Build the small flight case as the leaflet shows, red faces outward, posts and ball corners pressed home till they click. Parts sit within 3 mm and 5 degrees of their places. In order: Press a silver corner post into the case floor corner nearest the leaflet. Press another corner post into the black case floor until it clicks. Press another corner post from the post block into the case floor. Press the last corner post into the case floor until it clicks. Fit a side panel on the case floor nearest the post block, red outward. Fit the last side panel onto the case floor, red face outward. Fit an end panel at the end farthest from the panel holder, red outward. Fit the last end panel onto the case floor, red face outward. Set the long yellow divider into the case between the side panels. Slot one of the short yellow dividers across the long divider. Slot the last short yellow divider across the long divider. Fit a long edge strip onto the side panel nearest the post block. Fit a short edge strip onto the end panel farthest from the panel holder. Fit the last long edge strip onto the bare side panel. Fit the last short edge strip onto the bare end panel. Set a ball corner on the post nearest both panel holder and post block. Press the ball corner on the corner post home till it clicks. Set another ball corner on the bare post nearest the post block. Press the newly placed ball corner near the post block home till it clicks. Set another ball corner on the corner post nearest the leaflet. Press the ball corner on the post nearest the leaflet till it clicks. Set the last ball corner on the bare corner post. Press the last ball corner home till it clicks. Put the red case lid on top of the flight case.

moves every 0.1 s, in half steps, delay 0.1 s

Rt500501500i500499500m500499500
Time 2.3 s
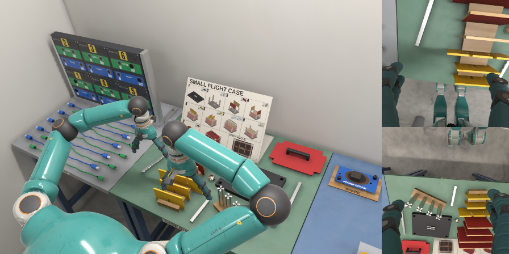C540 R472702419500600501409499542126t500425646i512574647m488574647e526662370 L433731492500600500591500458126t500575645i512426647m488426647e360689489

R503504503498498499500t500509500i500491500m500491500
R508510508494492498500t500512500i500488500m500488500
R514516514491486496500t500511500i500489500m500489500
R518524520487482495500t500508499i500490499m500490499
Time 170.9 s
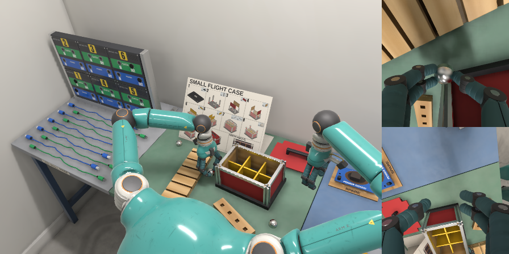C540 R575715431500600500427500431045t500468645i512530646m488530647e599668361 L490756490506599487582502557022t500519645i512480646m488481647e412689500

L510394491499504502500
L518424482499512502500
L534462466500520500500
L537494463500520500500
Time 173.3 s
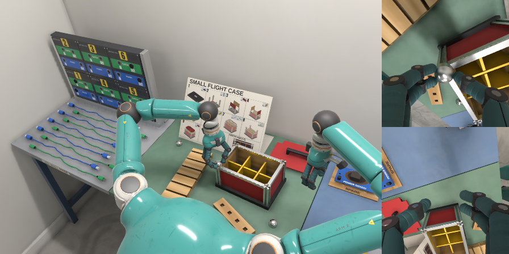C540 R575715431500600500427500431045t500468645i512530646m488530647e599668361 L499742482508599485591499542026t500521645i512477647m488479647e420686500

L500490500t500507500m500492500e502486496
L500482500504500502500i500498500m500495500e504480495
L502482501512500507500m500499500e519482497
L503486499520500510500
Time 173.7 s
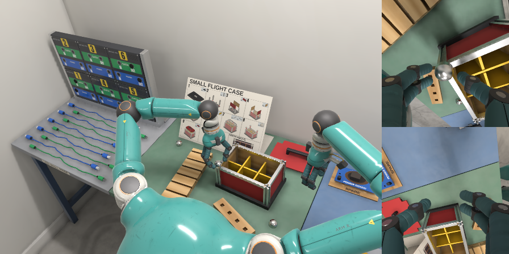C540 R575715431500600500427500431045t500468645i512530646m488530647e599668361 L499739482507599487591499542039t500528645i512472647m488472647e421683500

L503490497520500510500
L503494499516500509500
hold
hold
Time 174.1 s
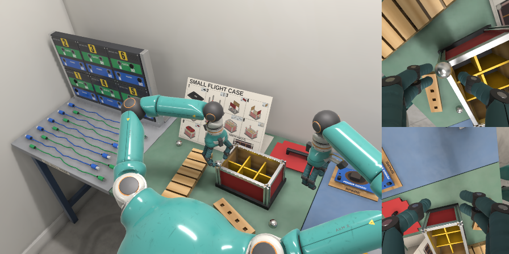C540 R575715431500600500427500431045t500468645i512530646m488530647e599668361 L499737482500600500591500542039t500529645i512472647m488473647e426680499

hold
Lt500492500i500509500m500509500
Lt500489500i500512500m500512500
Lt500489500i500513500m500512500
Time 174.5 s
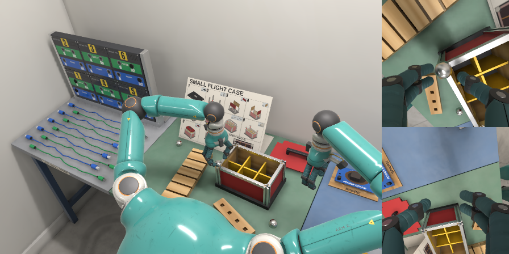C540 R575715431500600500427500431045t500468645i512530646m488530647e599668361 L499737482500600500591500542027t500523645i512478647m488479647e426680499

Lt500489501i500511500m500511500
Lt500492498i500507498m500507498
Lt500498500i500503500m500503500
Lt500495498i500505498m500505498
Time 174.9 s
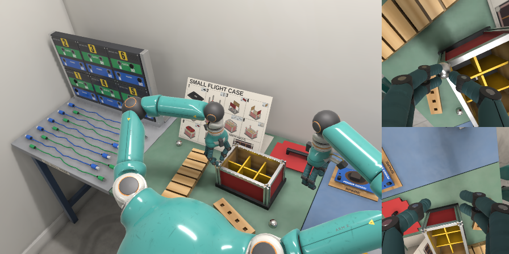C540 R575715431500600500427500431045t500468645i512530646m488530647e599668361 L499737482500600500591500542007t500513644i512488646m488488646e426680499

Lt500496499
Lt500495498i500505498m500504498
Lt500495498i500504499m500503499
L500502500t500503502i500497502m500497502
L500510500t500497500i500502500m500502500
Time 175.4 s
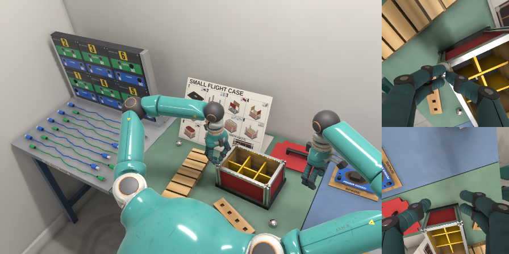C540 R575715431500600500427500431045t500468645i512530646m488530647e599668361 L499737482500600500591500542000t500507643i512493645m488492645e426680499

L498516499t500491496i500507497m500507497
L498524499t500502501i500496502m500497502
L502528501t500506502i500493503m500495503
L500532500t500508504i500491505m500492505
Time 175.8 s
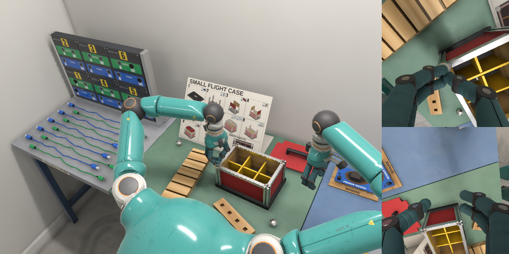C540 R575715431500600501427500431045t500468645i512530646m488530647e599668361 L499738482501600501591499542000t500506643i512496643m488495643e426680499

L500532500499500502500t500504502i500490505m500491505
Lt500501501i500488506m500490506
L502532501i500486507m500488507
Li500485507m500487507
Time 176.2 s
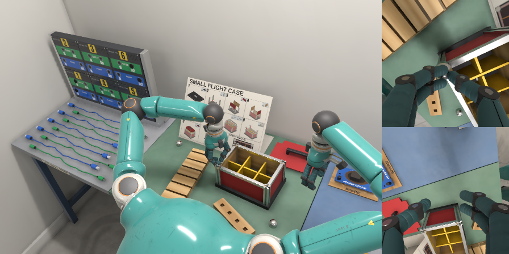C540 R575715431500600501427500431045t500468645i512530646m488530647e599668361 L499738482501600501591499542000t500512646i512495643m488495643e426681499

Li500484508m500486508
R506500507500496500500 L500526500t500509500i500473507m500475507
R512500512500494500500 L498516499t500517500i500461505m500463506
R521500522500488500500e498496510 L500498496t500516500i500457503m500459504
